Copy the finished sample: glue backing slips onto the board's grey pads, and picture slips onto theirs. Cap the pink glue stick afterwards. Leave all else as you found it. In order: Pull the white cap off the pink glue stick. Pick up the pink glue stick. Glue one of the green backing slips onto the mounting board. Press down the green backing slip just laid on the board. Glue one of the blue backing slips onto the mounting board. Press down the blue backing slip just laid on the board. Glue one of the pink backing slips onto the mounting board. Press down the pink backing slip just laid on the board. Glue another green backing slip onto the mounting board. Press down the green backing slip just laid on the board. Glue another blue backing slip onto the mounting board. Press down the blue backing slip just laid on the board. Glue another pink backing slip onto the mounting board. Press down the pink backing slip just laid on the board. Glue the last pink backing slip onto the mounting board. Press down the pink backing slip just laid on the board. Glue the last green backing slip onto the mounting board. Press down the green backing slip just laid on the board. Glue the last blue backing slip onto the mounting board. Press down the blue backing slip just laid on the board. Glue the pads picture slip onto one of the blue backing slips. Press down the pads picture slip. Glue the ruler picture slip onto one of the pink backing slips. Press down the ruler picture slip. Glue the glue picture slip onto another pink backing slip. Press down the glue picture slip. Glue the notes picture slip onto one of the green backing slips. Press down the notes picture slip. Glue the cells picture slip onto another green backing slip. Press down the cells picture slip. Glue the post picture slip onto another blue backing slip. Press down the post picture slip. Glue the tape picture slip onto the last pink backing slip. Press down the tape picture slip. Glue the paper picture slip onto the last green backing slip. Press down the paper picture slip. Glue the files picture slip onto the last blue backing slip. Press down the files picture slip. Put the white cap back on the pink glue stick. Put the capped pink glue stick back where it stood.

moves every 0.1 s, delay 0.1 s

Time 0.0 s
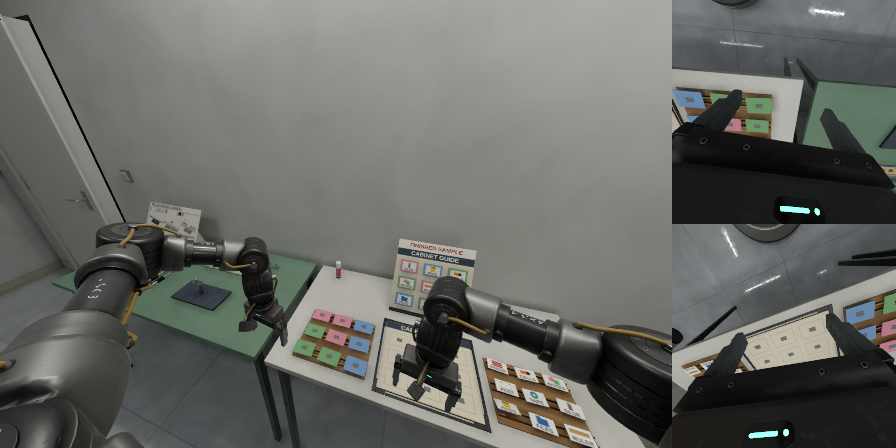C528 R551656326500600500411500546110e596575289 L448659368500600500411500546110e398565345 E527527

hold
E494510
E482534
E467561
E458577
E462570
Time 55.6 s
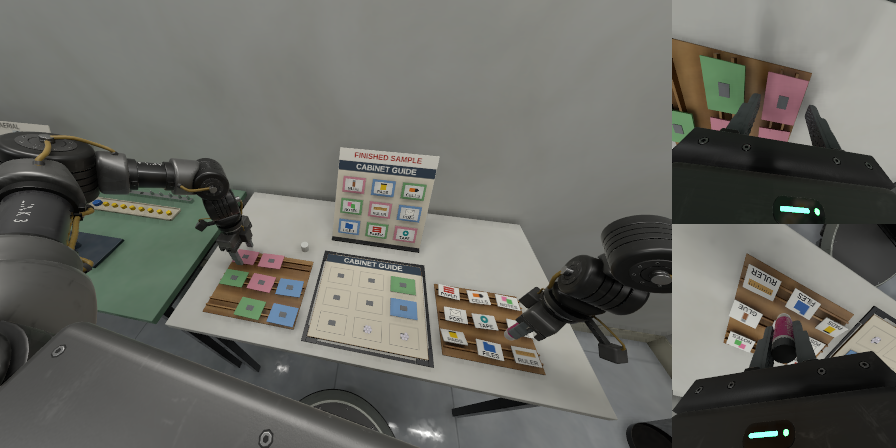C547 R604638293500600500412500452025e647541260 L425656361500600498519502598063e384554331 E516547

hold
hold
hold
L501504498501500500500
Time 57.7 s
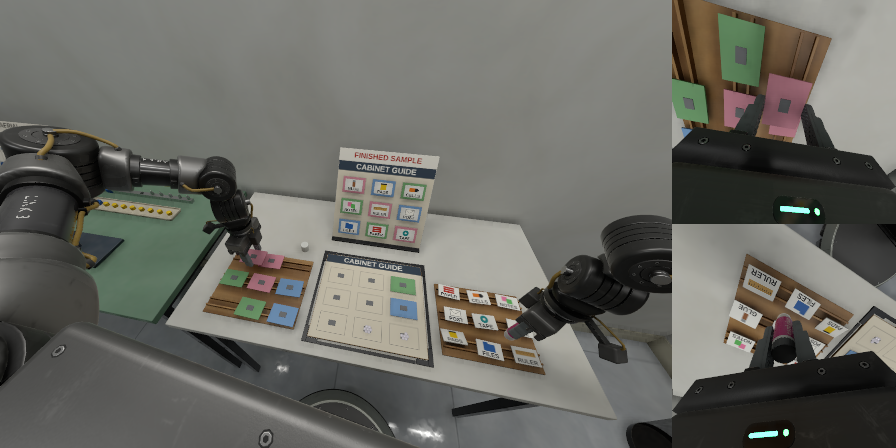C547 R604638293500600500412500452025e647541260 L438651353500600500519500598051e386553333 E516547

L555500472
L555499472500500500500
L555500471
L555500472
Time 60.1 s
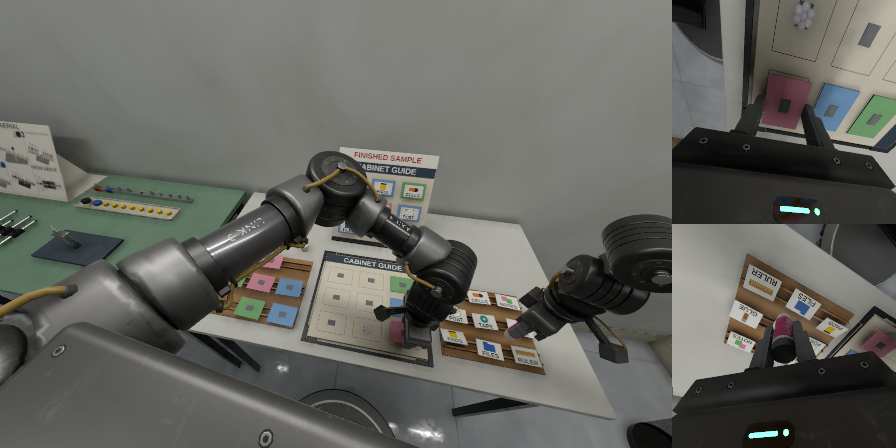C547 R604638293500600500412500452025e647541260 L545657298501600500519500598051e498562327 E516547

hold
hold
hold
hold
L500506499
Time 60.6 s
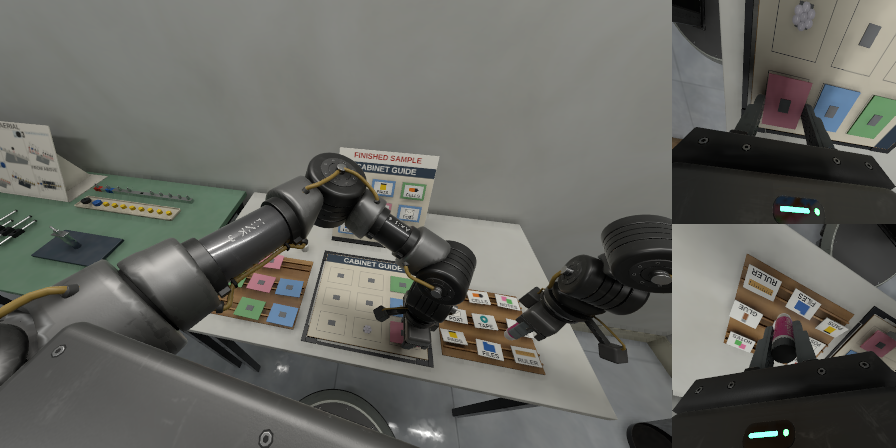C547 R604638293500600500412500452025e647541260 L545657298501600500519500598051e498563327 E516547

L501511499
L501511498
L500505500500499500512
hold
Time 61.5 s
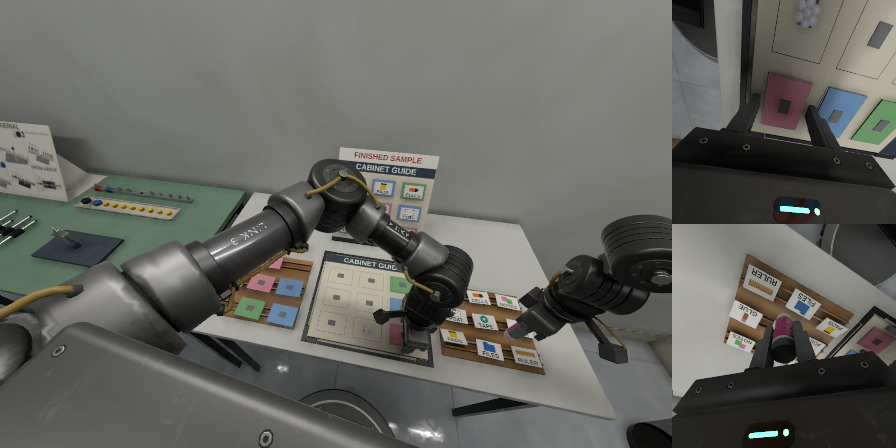C547 R604638293500600500412500452025e647541260 L545660298501600500518500598063e498565326 E516547

L498486484493500499500
L497490474489501498500
L497497475490501498500
L499502484494500499500
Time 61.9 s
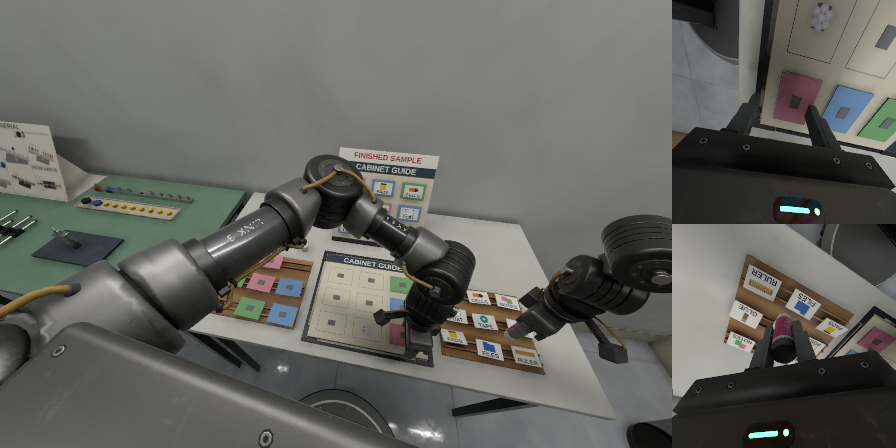C547 R604638293500600500412500452025e647541260 L545656293502600493519507598063e496564328 E516547

L500509493
L500513497499500500500
L500511499
hold
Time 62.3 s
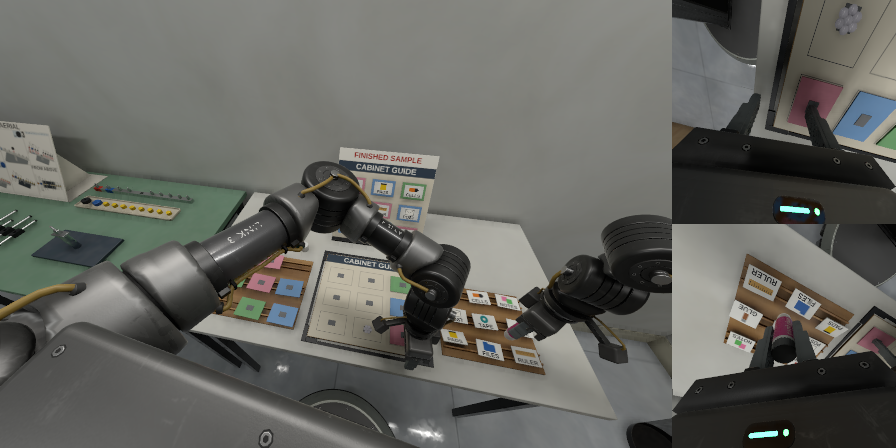C547 R604638293500600500412500452025e647541260 L544658288502599488519512598063e496567328 E516547

hold
hold
hold
L499495500
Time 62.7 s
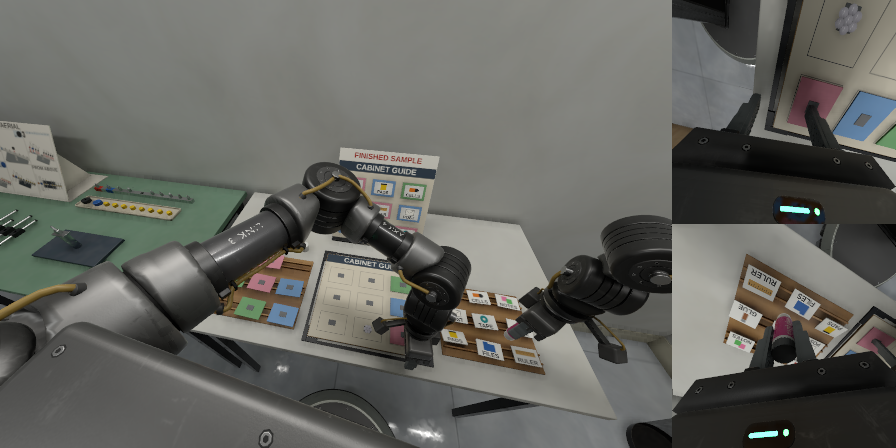C547 R604638293500600500412500452025e647541260 L545658289503599489519510598063e496567328 E516547

L496484502
L486478507e486482513
L473480511499500500500
L459488517500500500500
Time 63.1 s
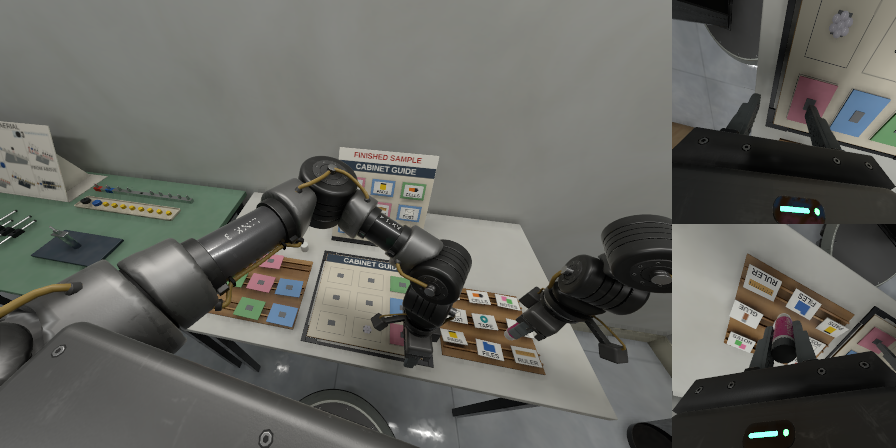C547 R604638293500600500412499452025e646541260 L542654289502599488519512597063e494564330 E516547

L449495521501500500500
L444499524
L443500524501500501500
L443500523501500501500e450494519
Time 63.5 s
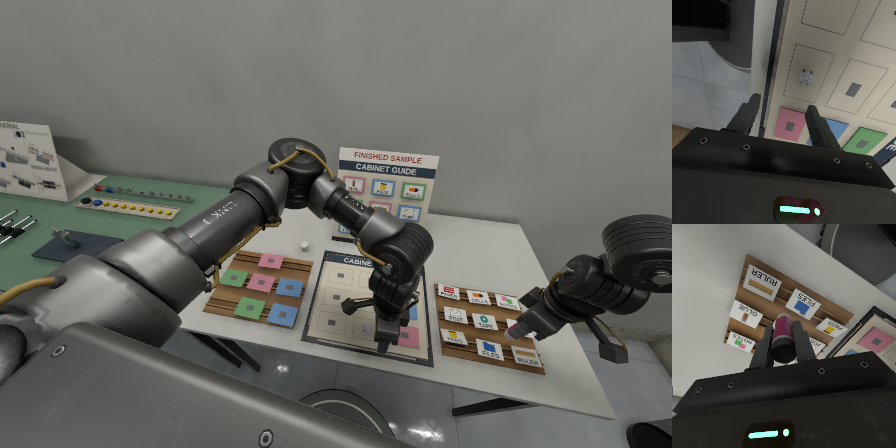C547 R604637293500600500412500452025e647541260 L526650297503599489519511598063e479561339 E516547

L443501523502500501500
L443501523
L443501524501500501500
L443500524501500501500
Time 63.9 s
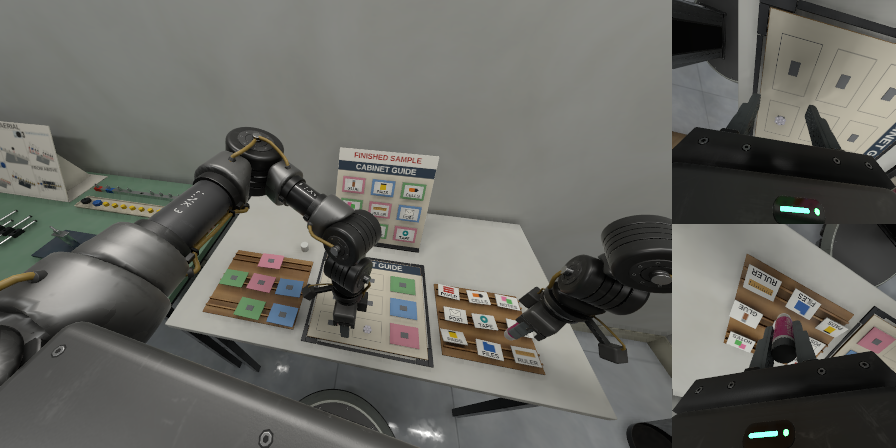C547 R604638293500600500412500452025e647541260 L504651306502600491519509598063e458560346 E516547

L443500524502500501500
L444500523e437493500
L443501523502500501500
L444501523
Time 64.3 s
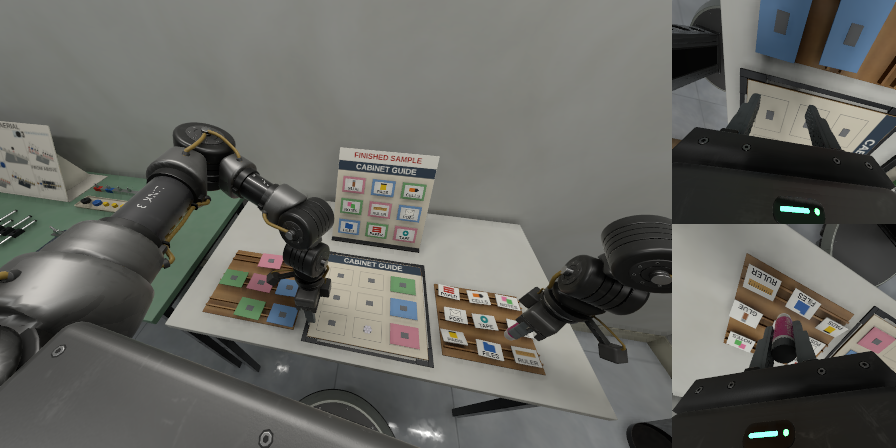C547 R604638293500600500412500452025e647541260 L483651315502600492519507598063e435558348 E516547

L443500524
L444500524501500501500
L443500524502500501500
L443501523e439494474
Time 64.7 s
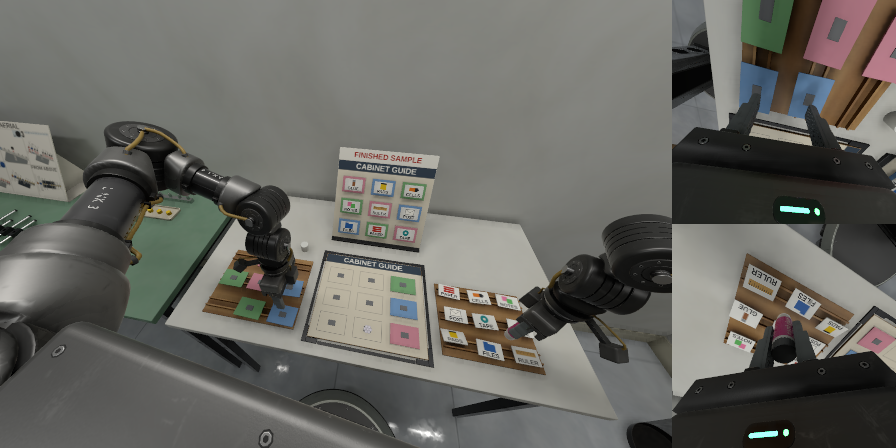C547 R604637293500600500412500452025e647541260 L463651324501600494519506598063e409556344 E516547

L443501523502500500500e443494470
L444500524502500500500e447493469
L444501524502500501500
L447501522
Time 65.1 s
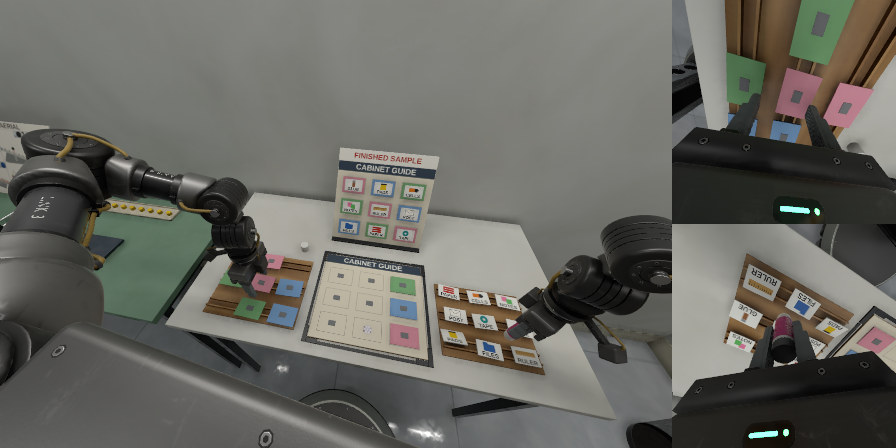C547 R604638293500600500412500452025e647541260 L441651333501600496519504598063e387554333 E516547

L452504520501500501500
L466511514
L480516508
L492513503
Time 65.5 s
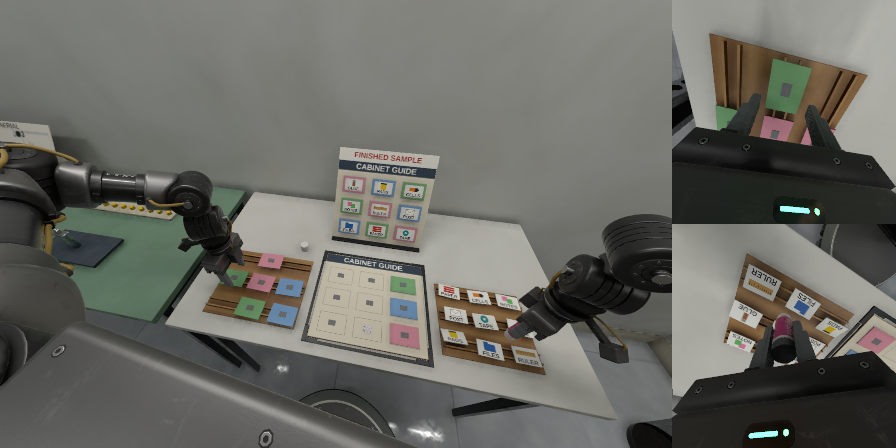C547 R604637293500600500412500452025e647541260 L424653340500600497519503598063e374554323 E516547

L498506501501500500500
hold
hold
L500499500
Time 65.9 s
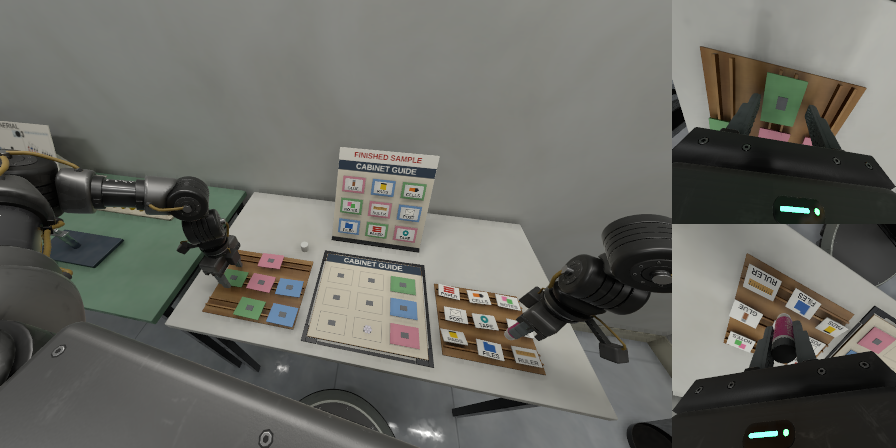C547 R604637293500600500412500452025e647541260 L421656341500600498519502598063e373556322 E516547

hold
hold
L500500500
hold
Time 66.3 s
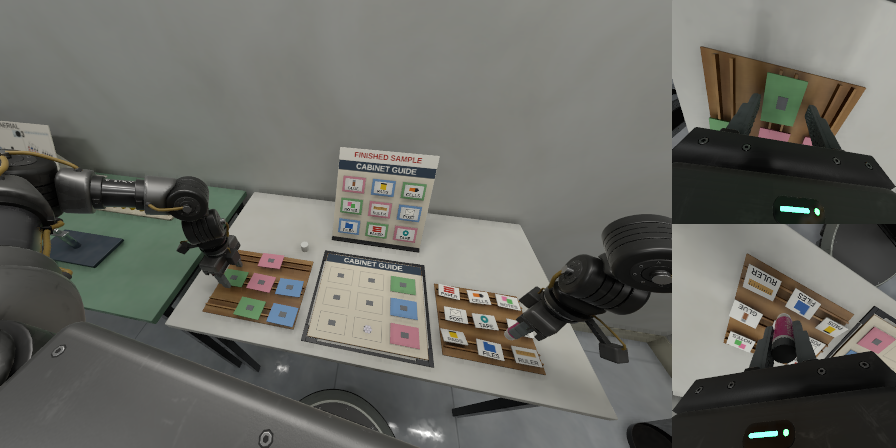C547 R604637293500600500412500452025e647541260 L421656341500600498519502598063e373556322 E516547

L500504499501500500500
L500507498502500500500
L500507498
L500503499
hold
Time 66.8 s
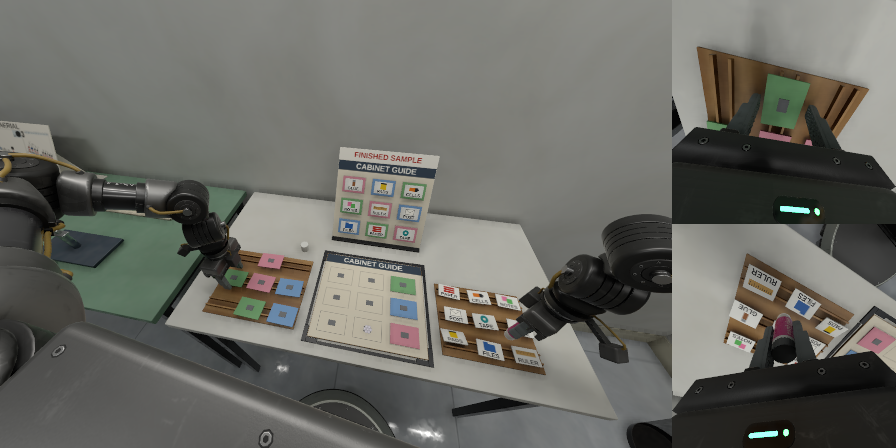C547 R604637293500600500412500452025e647541260 L421658341500600500519500598063e373557322 E516547

hold
L500500499500500500484
hold
hold
hold
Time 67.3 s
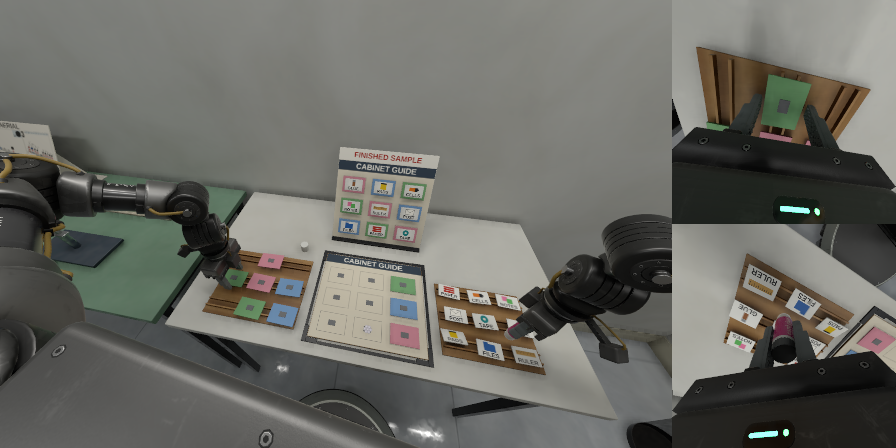C547 R604637293500600500412500452025e647541260 L421658340500600500519500598053e373557322 E516547

L500498500
L502489500
L505480498
L517478494e509487509
